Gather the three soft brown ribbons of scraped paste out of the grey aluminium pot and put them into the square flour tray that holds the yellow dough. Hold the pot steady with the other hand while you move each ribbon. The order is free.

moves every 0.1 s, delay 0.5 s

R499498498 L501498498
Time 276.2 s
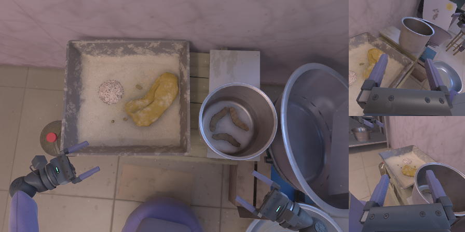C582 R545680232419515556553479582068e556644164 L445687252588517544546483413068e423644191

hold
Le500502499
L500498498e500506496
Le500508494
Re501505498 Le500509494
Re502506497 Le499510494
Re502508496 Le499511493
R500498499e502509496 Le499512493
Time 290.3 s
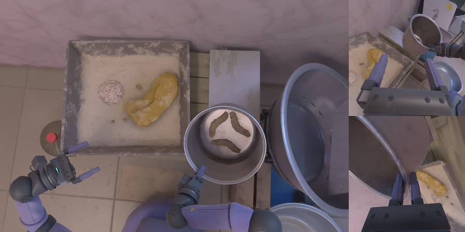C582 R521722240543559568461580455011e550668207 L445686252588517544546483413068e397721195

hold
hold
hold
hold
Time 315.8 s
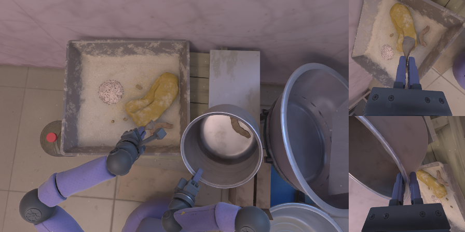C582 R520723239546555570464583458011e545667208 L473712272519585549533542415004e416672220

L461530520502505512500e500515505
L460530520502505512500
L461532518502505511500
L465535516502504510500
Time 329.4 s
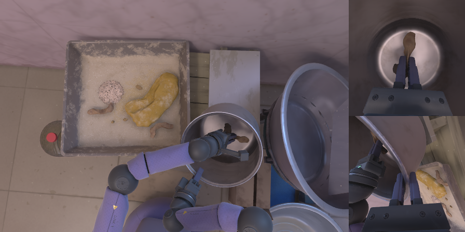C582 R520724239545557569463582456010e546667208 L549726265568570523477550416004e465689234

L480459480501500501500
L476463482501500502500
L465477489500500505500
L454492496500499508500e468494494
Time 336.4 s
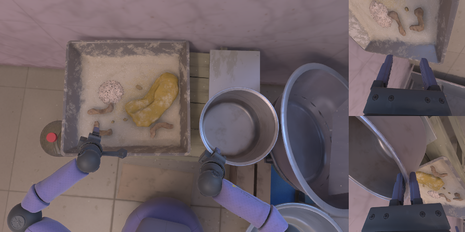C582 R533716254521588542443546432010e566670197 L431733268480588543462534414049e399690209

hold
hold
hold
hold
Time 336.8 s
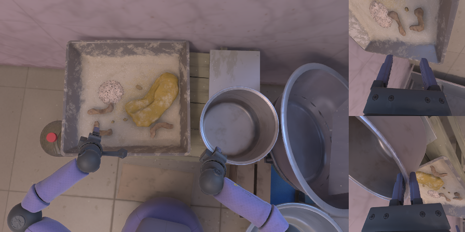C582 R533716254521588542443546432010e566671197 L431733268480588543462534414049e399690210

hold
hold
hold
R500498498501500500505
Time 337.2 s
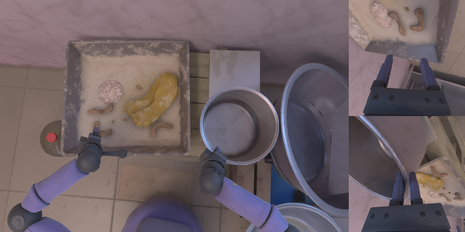C582 R533716254521588541442546432010e566670198 L431733268480588543462533414049e399690210

R499491495
R497483491
R495477488
R493473486500500500505e495487494
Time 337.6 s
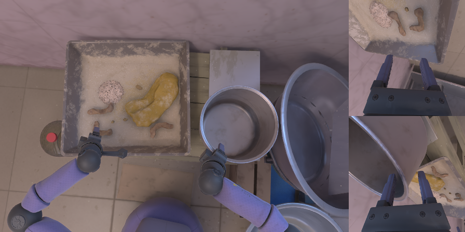C582 R533716254522588542442547433040e566670198 L431733268480588543462534414049e399690210

R492473484e494485493
R491474484
R492479486
R494486490
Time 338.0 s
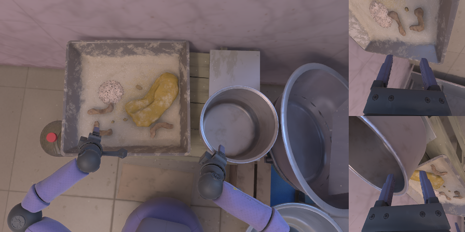C582 R531709251522588543442547433045e565668196 L431733268480588543462534414049e399690210

R497493494
hold
hold
hold
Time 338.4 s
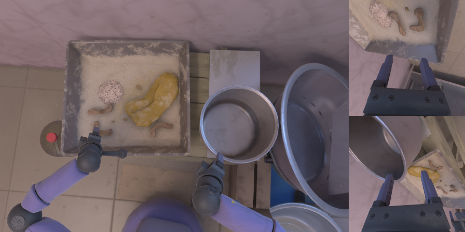C582 R528699245522588543443547433050e564662193 L431733268480588543462534414049e399690210

hold
hold
hold
R501500499
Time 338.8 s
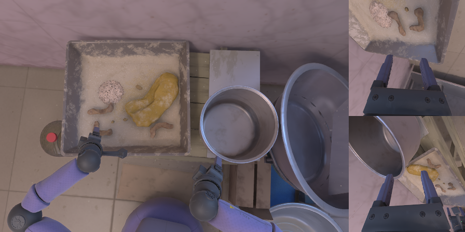C582 R527697243522588543443547433050e563661192 L431733268480588543462533414049e399690210

hold
hold
hold
hold
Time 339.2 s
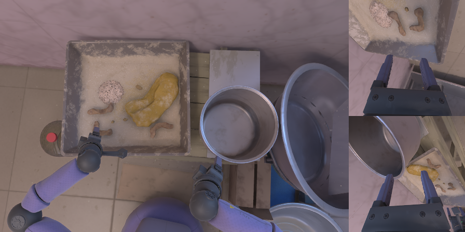C582 R527697243522588543443547433050e563661192 L431733268480588543462534414049e399690210

hold
hold
hold
hold
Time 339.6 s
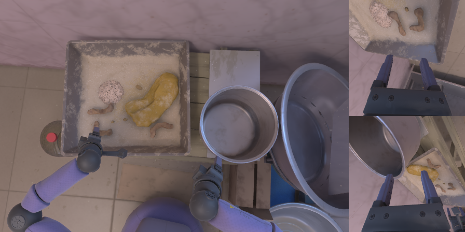C582 R527697243522588543443547433050e563661192 L431733268480588543462534414049e399690210

done
